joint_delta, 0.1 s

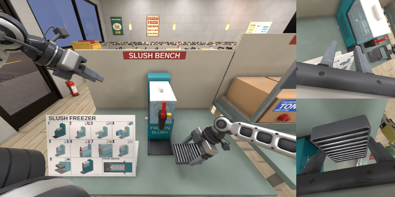R joints 83 18 -110 75 122 -58 -78, 438 6 108, -27 43 -86, -86 -51 1, 89. L joints 119 110 -75 131 -79 83 29, 328 392 443, 70 -14 -70, 0 -98 19, 37. Torso joints 448. Base. Head 30 33. Camera 117 44 581, 73 42 -54, 50 -87 0

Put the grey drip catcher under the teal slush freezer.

R472407497444484534545490 L500499501499501501500500 T499 B500500500
